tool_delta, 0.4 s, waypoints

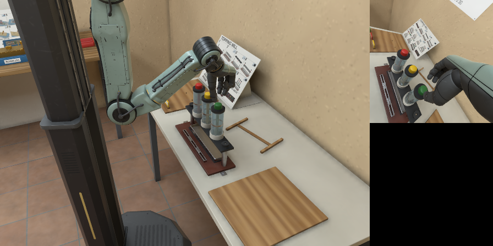R 118 581 1008, 3 100 4, 55 -5 84, 38, tips 20 28 148, 31 85 150, 9 85 149, -13 49 79. Base. Camera 898, -1 58 82, 100 2 0

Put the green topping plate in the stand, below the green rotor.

R500500497500500500501t500500500i500501500m500500500r500500500 B500500500
